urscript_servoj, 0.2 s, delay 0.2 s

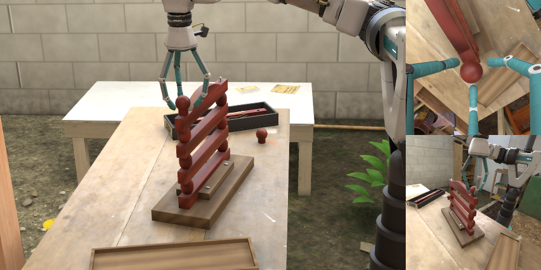R joints 111 35 -92 105 106 -94 -33, 568 -97 1053, 0 0 -100, -23 97 0, 53, tips 0 -33 199, 28 16 199, -29 17 199. Torso joints 323. Base. Camera 494 1457 1612, 2 -92 -39, -100 0 -4
servoj([1.9395, 0.6067, -1.6053, 1.8403, 1.8479, -1.6437, -0.5688])
rq_move(177)
set_thumb([0.000, -0.033, 0.199])
set_index([0.028, 0.016, 0.199])
set_middle([-0.029, 0.017, 0.199])
set_torso([0.323])
set_base([0.000, 0.000, 0.0000])

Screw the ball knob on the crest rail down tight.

servoj([1.8866, 0.6105, -1.5381, 1.8400, 1.8201, -1.6870, -1.5326])
rq_move(176)
set_base([0.000, 0.000, -0.0002])
